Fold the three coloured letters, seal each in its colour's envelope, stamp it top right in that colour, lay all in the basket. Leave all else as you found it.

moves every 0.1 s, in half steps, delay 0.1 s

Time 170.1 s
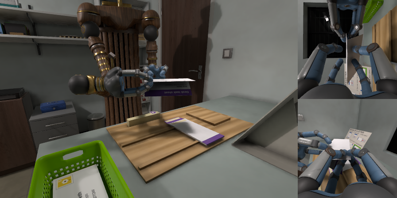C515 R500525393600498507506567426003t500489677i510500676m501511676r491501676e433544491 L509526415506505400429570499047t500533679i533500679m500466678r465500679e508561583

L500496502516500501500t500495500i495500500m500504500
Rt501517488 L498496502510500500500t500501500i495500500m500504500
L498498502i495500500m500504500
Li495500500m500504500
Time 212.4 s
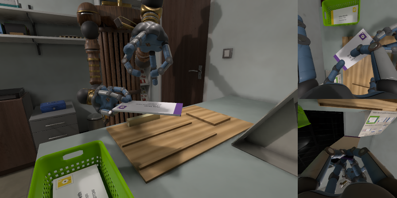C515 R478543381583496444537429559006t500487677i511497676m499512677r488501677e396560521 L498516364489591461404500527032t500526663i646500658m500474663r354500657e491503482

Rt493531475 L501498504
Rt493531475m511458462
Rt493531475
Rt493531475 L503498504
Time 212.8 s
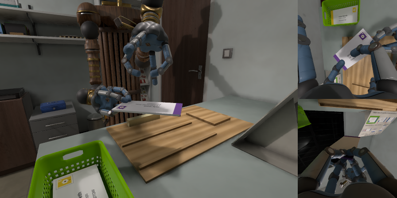C515 R478543380583496444537429559006t500487677i511497676m499512677r488501677e396560521 L497516364489591461404500526032t500526663i646500658m500474663r354500657e491503482

Rt493531475 L503500504
Rt493531475
Rt493531475
Rt493531475
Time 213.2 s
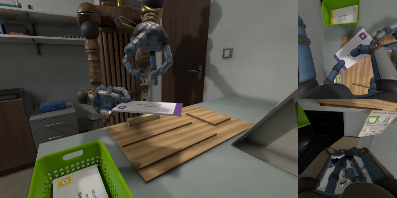C515 R478543381583496444537429559006t500487677i511497676m499512677r488501677e396560521 L498516364489591461404500526032t500526663i646500658m500474663r354500657e491503482

Rt493531475
Rt493531475 L510494510498498500500
Rt493531475 L529490523496494501500
R495496493500506502500t493531475 L550488537494488501500
R485492472503516504500t493531475 L566484549492484501500
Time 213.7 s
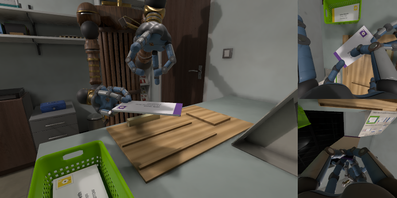C515 R477544380582497443538429559006t500487677i511497676m499512677r488501677e396560521 L502515367490591459403500523032t500526663i646500658m500474663r354500657e492505483

R474490450505528505500t493531475 L572484556492484500500
R465490433506536509500t493531475 L574484557492484500500
R460490430506538509500t493531475 L567488554494484501500
R463490434505536507500t493531475 L554492551496486501500
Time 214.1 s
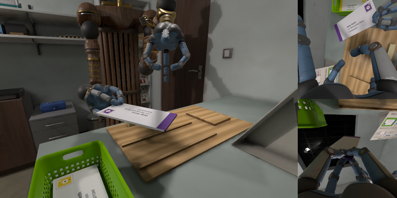C515 R470542367568503427553429547006t500487677i511497676m499512677r488501677e397560519 L518512379495587451401501511032t500526663i646500658m500474663r354500657e495515489

R466490439505534507500t493531475 L544494549496488499500
R467490443506534509500t493531475 L538498552496488499500
R469490443506534509500t493531475 L533500555496488501500
R470490440506534509500t493531475 L529504558496490501500
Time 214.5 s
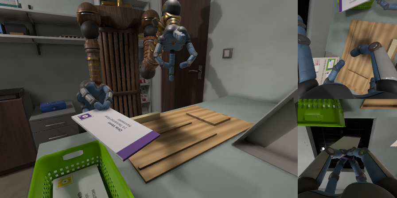C515 R462541353548510413566431529006t500487677i511497676m499512677r488501677e399559513 L527511389500585448400501501032t500526663i646500658m500474663r354500657e497522495

R472488436510532510500t493531475 L526506560496490501500
R476490435515532514500t493531475 L524510565496490501500
R489492443524524520500t493531475 L522512571496490501500
R506496456531514525500t493531475 L522512573498490500500
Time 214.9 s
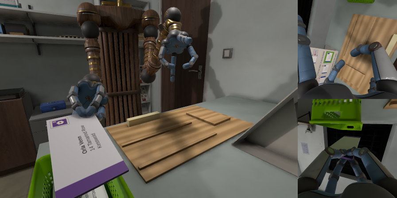C515 R456540338526521406577436507006t500487677i511497676m499512677r488501677e405555502 L533513403504583444400500493032t500526663i646500658m500474663r354500657e498530503

R514502465533506524500t493531475e548460418 L518510564498490500500
R521514470534502520500t493531475 L514508550498492500500
R520524476525502514500t493531475 L509504529
R513530481512500508500t493531475
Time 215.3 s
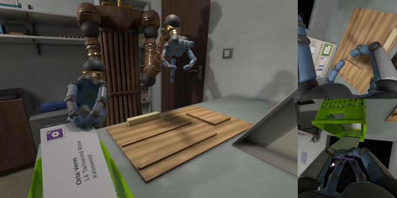C515 R459543330517547413586449490006t500487677i511497676m499512677r488502677e414548485 L537515415507581442401500487032t500526663i646500658m500474663r354500657e498538512

R510532488507500505500t493531475 L500500502
R507524493t493531475
R504512497t493531475
Rt493531475
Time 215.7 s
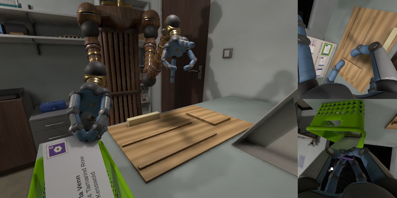C515 R461550327516551416587453488006t500487677i511497676m499512677r488502677e416545481 L537515415507582443401500487032t500526663i646500658m500474663r354500657e499538512

Rt493531475
Rt493531475
Rt493531475
Rt493531475
Rt493531475
Rt493531475 L498498502
Rt493531475
Rt493531475
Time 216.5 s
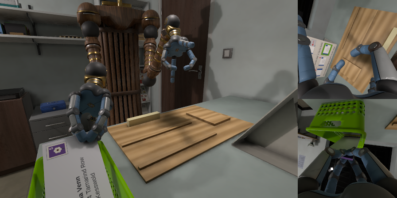C515 R461550327516551415587453488006t500487677i511497676m499512677r488502677e416545481 L537515415507582443401500487032t500526663i646500658m500474663r354500657e498538512

Rt493531475
Rt493531475
Rt497519488i479511486m506473481r526489482
Rt500502499i498501499m501497499r503499499
Rt500499500i501500500m500501500r499500500
Rt500499500i501501500m500501500r499499500
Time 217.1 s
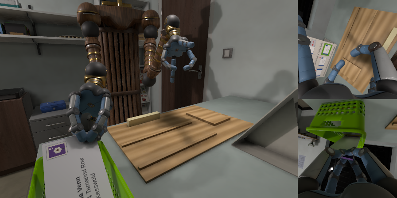C515 R461550327516551415587453488007t500486678i511497676m499513677r488502678e416545481 L537515415507582443401500487032t500526663i646500658m500474663r354500657e498538512

Rt500499499i502501499m501501499r499499499
Rt500498499i502501500m501501499r499499499
Rt500492500i510502501m501509500r490498500
Rt500488500i514504502m501513500r486497500
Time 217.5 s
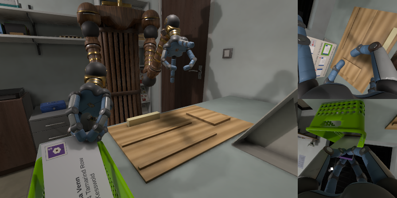C515 R461550327516551415587453488014t500482678i514496676m499516677r485502677e416545481 L537515415507582443401500487032t500526663i646500658m500474663r354500657e498538512

Rt500491501m501511501r488498501
Rt500497501i506502502m501505502r495499502
R501502496509502494500r499500501
R501516482529510480500t500501500i499500500m501500500
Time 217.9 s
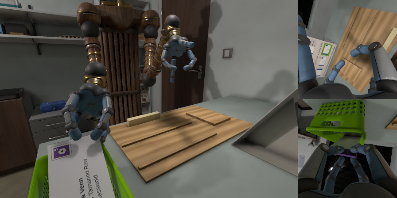C515 R461550327516552416587452487035t500473679i527500679m500527679r472500679e416545481 L537515415507582443401500487032t500526663i646500658m500474663r354500657e498538512

R498524478541508478500t500507497i490500495m500490495r510500495 L500500502
R492526491539496493500t500501500i499500500m500499500r501500500
R484522503534486506500t500499501i502500501m500502501
R485512507532484510500r495500502
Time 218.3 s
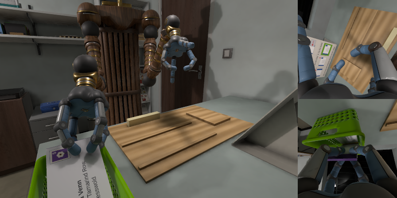C515 R459557324520571432582450472028t500476678i523500677m500523677r477500677e418537470 L537516415507582443401500487032t500526663i646500658m500474663r354500657e498538512

R489504508533486512500
R491500508535492514500t500499500
R493498507535496514500
R493492507535498514500
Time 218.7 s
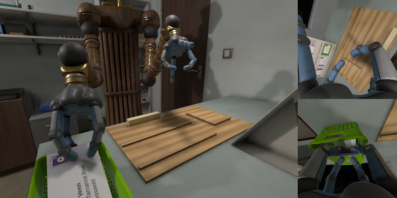C515 R457559326518587454588465469034t500474679i527500679m500527679r473500678e419527458 L536515415507582443401500487032t500526663i646500658m500474663r354500657e498538512

R492484512531500513500
R492470514518502509500
R494472513509500504500t500502499m500499500r502497500
Ri498501500r503497500
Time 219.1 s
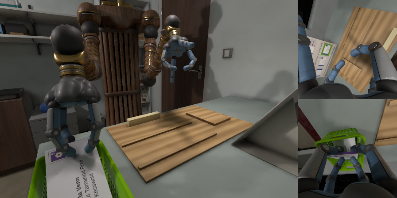C515 R455556328512595470590477463036t500472679i528499679m500527679r471502679e421515448 L537515415507582443401500487032t500526663i646500658m500474663r354500657e498538512

R500496502t500502499r503497500
Rt500503499
R500498502i498501499r503497499
Rr504496499
hold
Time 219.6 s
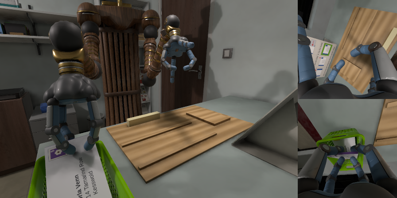C515 R455555329512595471591478464036t500472679i528500680m500527679r472502680e422514448 L536515415507582443401500487032t500526663i646500658m500474663r354500657e498538512

Ri498501499
R502500500502500502500t500498498i503501499m501505500r499495498
R501506494509496502500t500492498i511501499m501512500r492495498
R502510489513494506500t500484498i518501499m501520499r484495498
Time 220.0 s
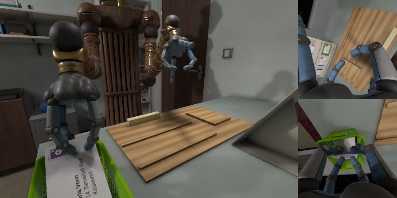C515 R455555328511595471591478464037t500471679i527500679m500527679r472501679e422514447 L536515415507582443401500487032t500526663i646500658m500474663r354500657e498538512

R504512487516492507500t500479498i524501499m500519500r477497499
R506512489513492506500t500484500i515500500r481501500
R504510491513494506500t500494501i507499501r491503501
R503508495511494506500r499503501
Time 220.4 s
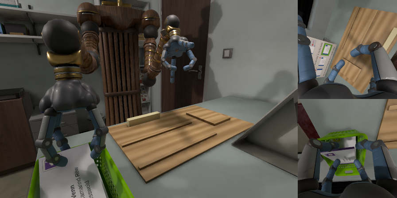C515 R456559325509598482593486467079t500450677i549501678m500548679r451497677e423501439 L537515415507582443401500487032t500526663i646500658m500474663r354500657e498538512

R502504498509492506500t500502501
R500504502507492505500i499500500
R498498502502492502500
R499496506500492500500
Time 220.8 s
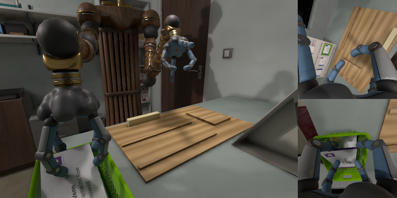C515 R456562324505599491596493471081t500450679i550500679m500550679r450500678e424481431 L536515415507582443401500487032t500526663i646500658m500474663r354500657e498538512

R500492508498494498500t500502499i497500499m500497499r502500499
R500490508498494500500t500506498i492500498m500491498r508500498
Rt500500501i500500501m499500500r500500501
Rt500499501m500503501
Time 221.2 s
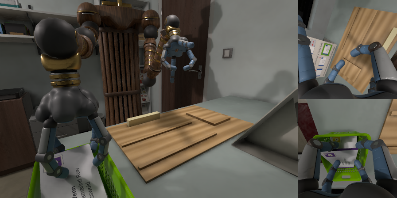C515 R456562323505599491597493476076t500451678i547500678m500547678r451500678e424476429 L536515415507582443401500487032t500526663i646500658m500474663r354500657e498538512

Ri504500501
Rt500499500r497500501
hold
Rr499500500
R495496517r501500500
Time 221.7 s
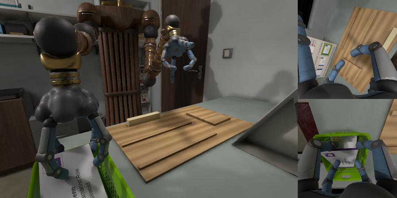C515 R456561322505599491597493477080t500450679i549500679m500549679r450500679e424474429 L536515415507582443401500487032t500526663i646500658m500474663r354500657e498538512

R494494520t500501500
R494496520
R495490515
R495488515
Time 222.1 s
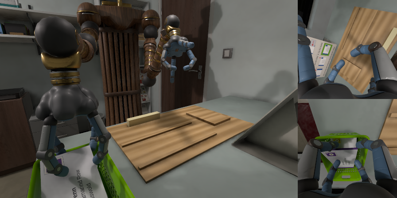C515 R455561324505599491597493477080t500450679i549500679m500549679r450500679e423485432 L536515415507582443401500487032t500526663i646500658m500474663r354500657e498538512

R494482513
R493478518
R493474518
R494484513
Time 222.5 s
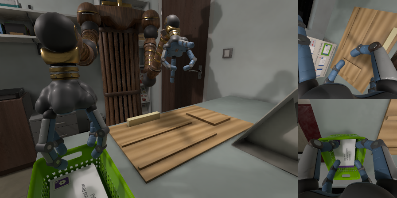C515 R454557326505599491597493477080t500450679i550500679m500549679r450500679e423491434 L536515415507582443401500487032t500526663i646500658m500474663r354500657e498538512

R497492507
hold
hold
R498474509495500497500t500495500i505500500m500505500r495500500 Lt500505500m500495500
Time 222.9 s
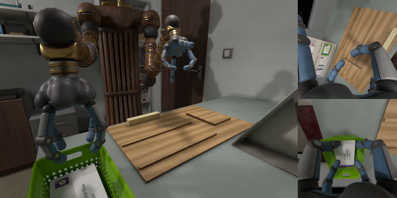C515 R453556327505599491597493477080t500450679i550500679m500549679r451500679e422493435 L536515415507582443401500487032t500526663i646500658m500474663r354500657e498538512

R496448513491500494500t500490500i510500500m500510500r490500500 Lt500509503m500489504
R493432518486500490500t500486500i514500500m500514500r485500500 Lt500512509m500484511
R490422522484500491500i511500500 Lt500513514m500486513
R487422531484500489500 Lm500491510
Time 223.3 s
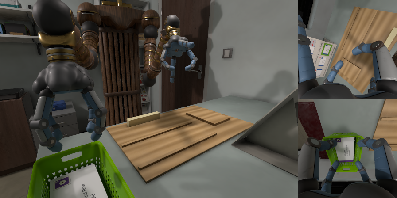C515 R453546329510598484597487478098t500441679i558500679m500558679r442500679e421502439 L536515415507582443401500487050t500535666i646500658m500465668r354500657e498538512

R487426539481500487500
R483430548479500486500
R482428554477500486500e496554542
R483436552479500488500e499544537
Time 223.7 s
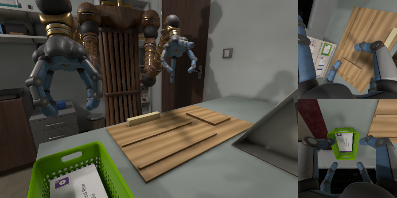C515 R450530337519593469595475480109t500436679i564500679m500564679r435500679e419516448 L536515415507582443401500487068t500543677i646500658m500455678r354500657e498538512

R487448541484500489500 Lt500501500
R493468528490500492500
R496486513
hold
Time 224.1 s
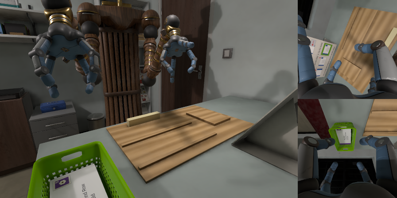C515 R447518345526586457592464484109t500436679i564500679m500564679r435500679e418524455 L536515415507582443401500487069t500544677i646500658m500455678r354500657e498538512

hold
hold
hold
hold
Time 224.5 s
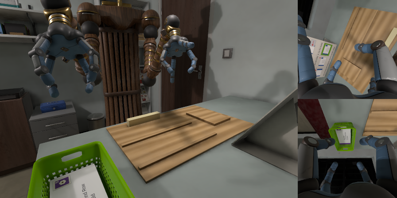C515 R447518345526586457592464484109t500436679i564500679m500564679r435500679e418524455 L537515415507582443401500487069t500544677i646500658m500455678r354500657e498538512

hold
hold
hold
hold
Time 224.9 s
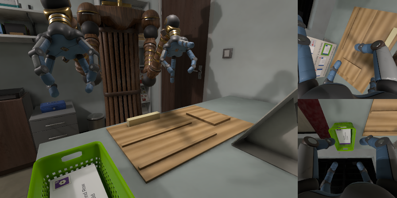C515 R447518345526586457592464484109t500436679i564500679m500564679r435500679e418524455 L536515415507582443401500487069t500544677i646500658m500455678r354500657e498538512

hold
hold
hold
hold
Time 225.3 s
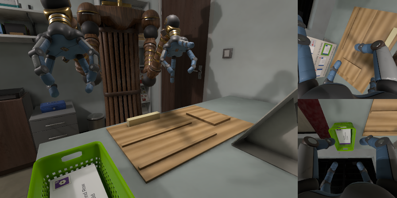C515 R447518345526586457592464484109t500436679i564500679m500564679r435500679e418524455 L536515415507582443401500487069t500544677i646500658m500455678r354500657e498538512

done
